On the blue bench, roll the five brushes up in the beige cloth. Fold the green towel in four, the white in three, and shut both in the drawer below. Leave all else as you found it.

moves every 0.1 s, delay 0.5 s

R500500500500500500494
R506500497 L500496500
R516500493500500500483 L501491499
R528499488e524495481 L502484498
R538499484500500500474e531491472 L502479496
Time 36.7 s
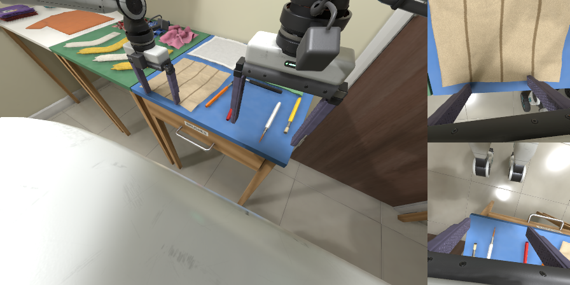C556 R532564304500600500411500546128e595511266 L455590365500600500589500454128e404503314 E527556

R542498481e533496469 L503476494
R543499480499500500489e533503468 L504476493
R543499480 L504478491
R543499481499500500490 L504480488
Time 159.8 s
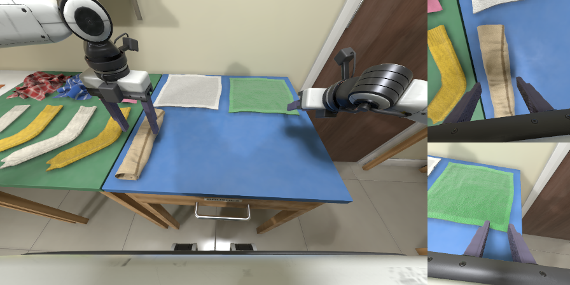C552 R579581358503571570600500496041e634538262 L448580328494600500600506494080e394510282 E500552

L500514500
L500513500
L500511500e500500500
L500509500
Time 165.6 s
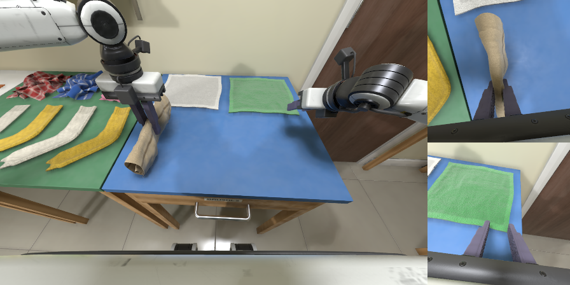C552 R579581358503571570600500496041e634538262 L460581328499600499600501494016e399510287 E500552

L524497498500500494500
L524498498500500494500
L524498499500500495500
L522498500500500495500
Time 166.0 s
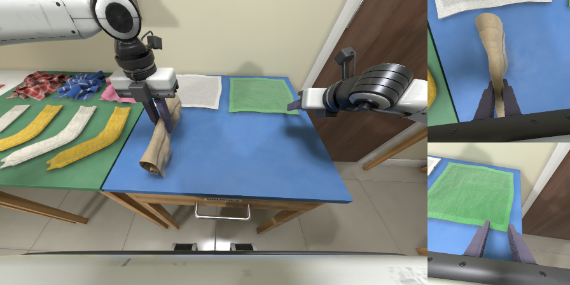C552 R579581358503571570600500496041e634538262 L470579328506600499600494494016e403509289 E500552

L519499499500500495500e507500504
L515499499500500496500e505498502
L510499499500500497500
L505500500
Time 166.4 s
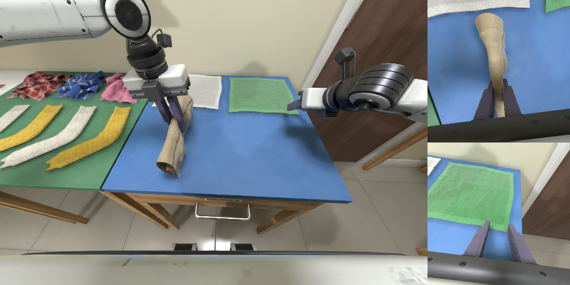C552 R579581358503571570600500496041e634538262 L481578327514599499599486494016e406510292 E500552

L502500500
hold
hold
hold
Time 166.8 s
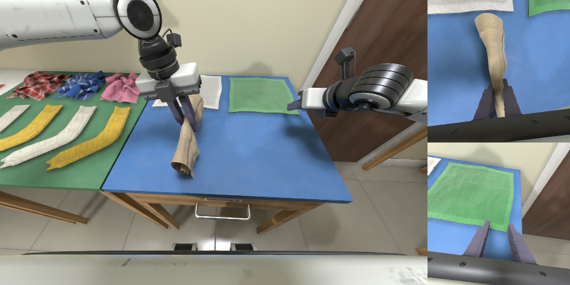C552 R579581358503571570600500496041e634538262 L489578327520598499598480494016e408510293 E500552

hold
hold
hold
L498502500
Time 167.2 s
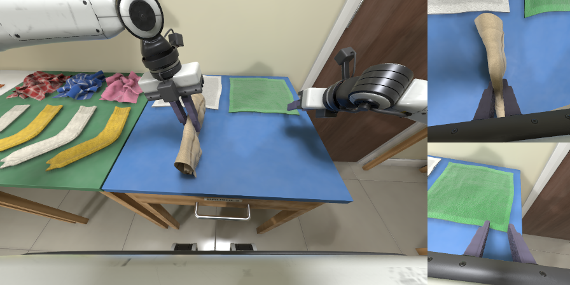C552 R579581358503571570600500496041e634538262 L490578327521598499598479494016e409510293 E500552

L497505500
L495507500
L494508500500500501500
L493509500
L492509500
L492509500
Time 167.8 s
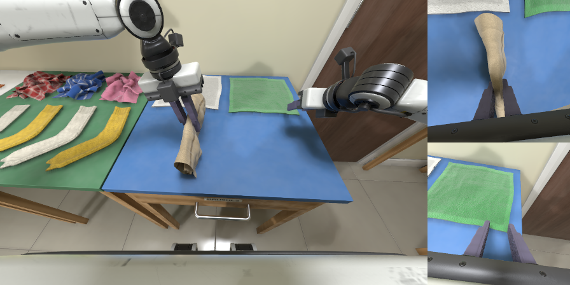C552 R579581358503571570600500496041e634538262 L489578327521598499598479494016e408510293 E500552

L492508500500500501500
L492508501500500502500
L491507501500500502500
L490507500500500503500
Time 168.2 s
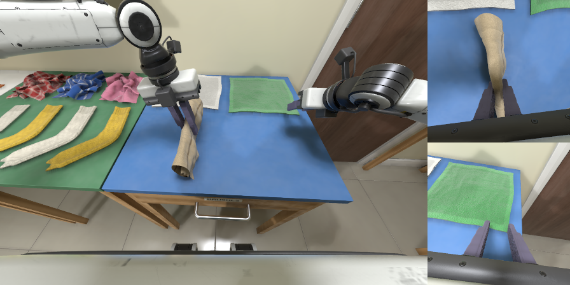C552 R579581358503571570600500496041e634538262 L486582327520598499598480494016e406512292 E500552

L490507500500500504500
L490506501500500504500
L490505501500500504500
L491505500500500504500
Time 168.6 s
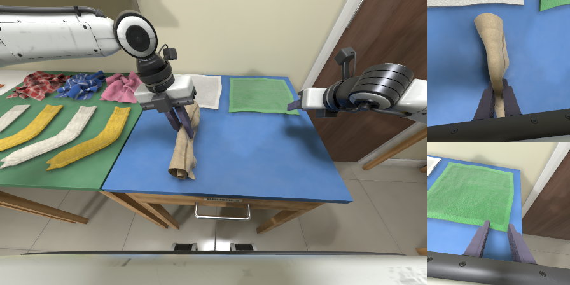C552 R579581358503571570600500496041e634538262 L483586327518598499598482494016e404514292 E500552

L493506500500500504500
hold
hold
hold
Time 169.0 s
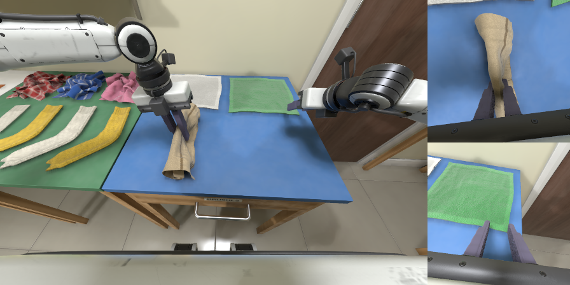C552 R579581358503571571600500496041e634538262 L479588327514599499599486494016e404514292 E500552

hold
hold
hold
hold
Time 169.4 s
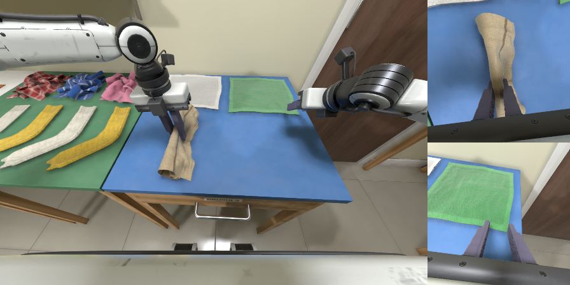C552 R579581358503571571600500496041e634538262 L477588327510599500599490494016e404514292 E500552

L500500500500500500500
hold
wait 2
L500500500
hold
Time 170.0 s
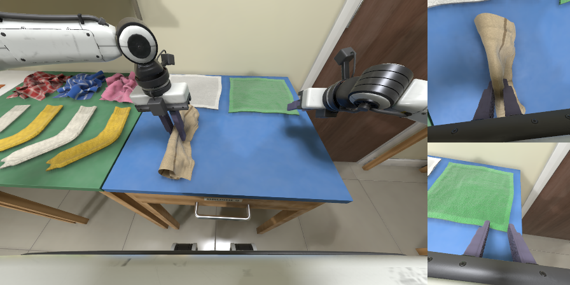C552 R579581358503571570600500496041e634538262 L477588327510599499599490494016e404513292 E500552

hold
hold
L500500500500500500510
L500500500500500500508
hold
hold
L500500500500500500506
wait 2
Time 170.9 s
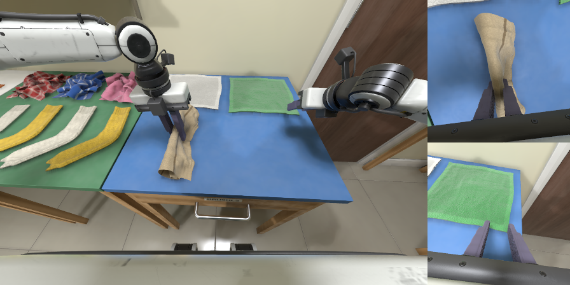C552 R579581358503571570600500496041e634538262 L477588327510599499599490494016e404513292 E500552

hold
L500500500500500500508
hold
L500500500500500500508
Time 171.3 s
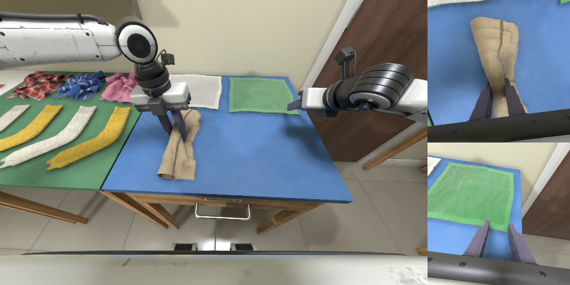C552 R579581358503571570600500496041e634538262 L477588327510599499599490494026e404513292 E500552

hold
L500500500500500500508
hold
L500500500500500500508
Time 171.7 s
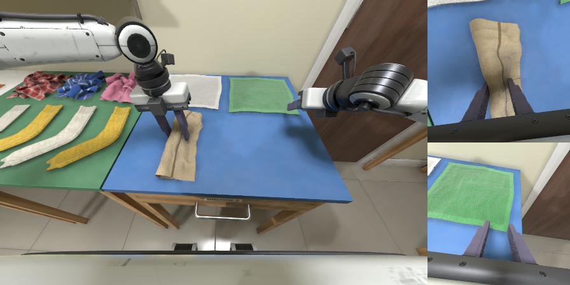C552 R579581358503571570600500496041e634538262 L477588327510599499599490494040e404513292 E500552

hold
L500500500500500500508
hold
L500500500500500500508
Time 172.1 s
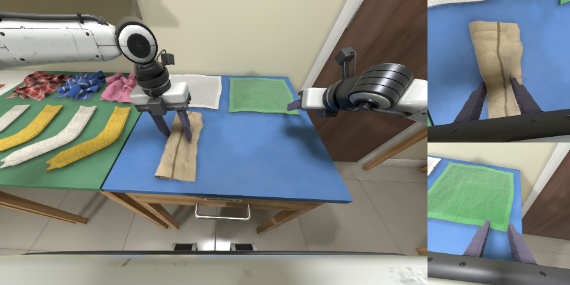C552 R579581358503571570600500496041e634538262 L477588327510599499599490494056e404513292 E500552

hold
hold
hold
hold
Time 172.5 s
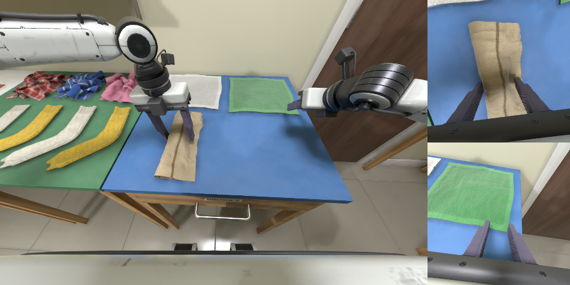C552 R579581358503571570600500496041e634538262 L477588327510599499599490494072e404513292 E500552

hold
R497494491498498500500 L500492500500498501500
R493488482496496499500 L499484500500495503496
R488487476495493498500 L500482501500491504500
R482490474494489498497 L501486502500487504492
R477493476493486497500 L502490504500485504500
R473495477493485497500 L503494506500484504496
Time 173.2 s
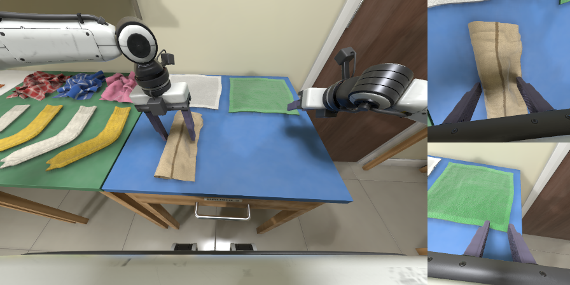C552 R578580356502572570600500497041e634537261 L477587327510600499599490495080e405513291 E500552

R468497479493485497500 L505496508501484504500
R466497480494485497500 L505496509501484503496
R464498481494485497500 L505497510501484503500e516492504
R463499481493485497500 L506498510500484504496
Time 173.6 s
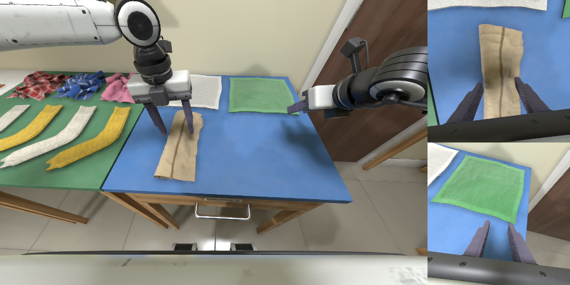C552 R571575346495577563599497512041e635535261 L477580328504600501599496513072e409508292 E500552

R462499482493485497500e484492525 L507497511501484504500e512497503
R462499482494486497500 L506498511501484503496e518496505
R463500481494486497500 L505499510500485503500
R465501481494485497500 L506499510501485503497
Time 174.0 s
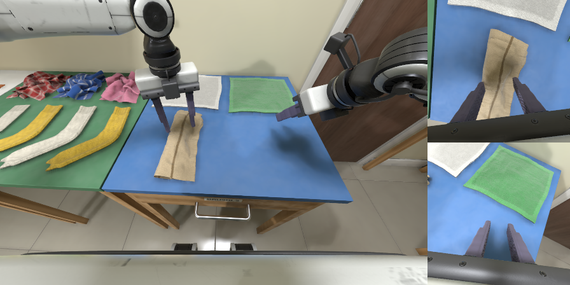C552 R556574337485583554594494535038e632533267 L479579332498600502593501536064e415505294 E500552

R466500481495484499500 L506500510502484504500
R467500481497484500500 L504501509502484504496
R467501481498484500500 L504501508503485503500
R466503481498484500500 L504501509503485503497
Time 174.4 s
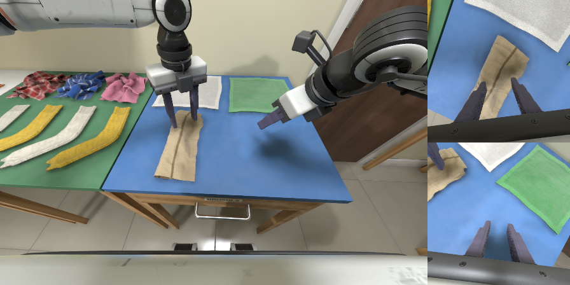C552 R540574329480589541583494555038e624531278 L482578336492600501582506558056e423503297 E500552

R466504481498483501500 L504502509504484504500
R467504481499483501500 L504504509504484504497
R467505480499484501500 L504504509503485503500e518498501
R468506480498484501500 L504504509503485503497e518500501
